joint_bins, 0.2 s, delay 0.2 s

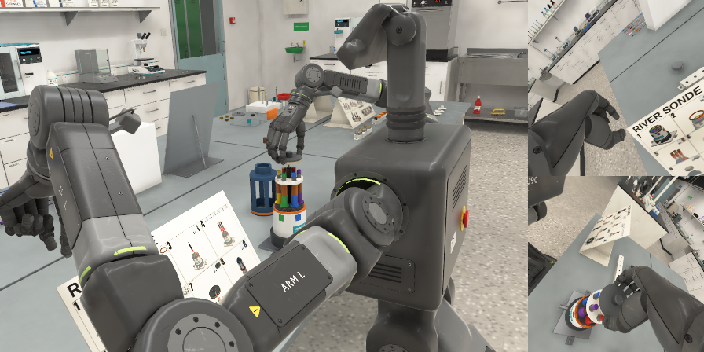R joints 118 73 -95 111 127 -75 -40, 377 -249 267, 0 0 -100, 17 98 0, 61, tips 15 10 124, 22 86 125, 4 87 125, -13 81 121, -28 83 110. L joints 141 89 -101 111 90 -90 22, 382 440 332, 0 0 -100, -100 0 0, 9, tips 15 -30 124, 15 -65 125, 6 -43 74, -10 -40 66, -22 -39 60. Torso joints 262. Base. Camera -161 747 626, 50 -80 -34, -85 -52 -3

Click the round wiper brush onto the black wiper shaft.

125 129 127 130 126 131 127 124 128 128 128 128 128 128 128 128 128 128 128 128 128 128 128 128 128 128 128 128 128 128 25 128 128 128 128 128 128 128 128 128 128 128 128 128 128 128 128 128 128 128
